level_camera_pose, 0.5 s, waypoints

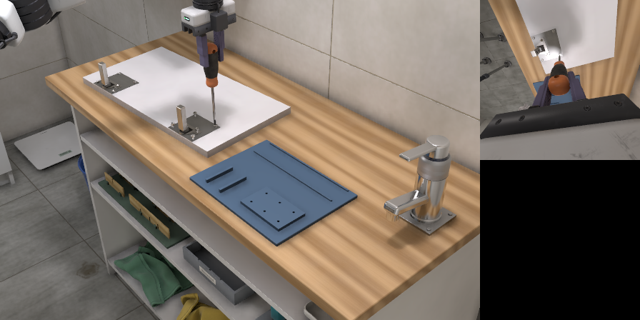R -83 578 1226, 0 100 0, 76 0 65, 31. Camera 778, -2 57 82, 100 4 0
R479644557500600500576500565031

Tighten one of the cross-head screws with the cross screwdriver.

R480644558500600500471500596022
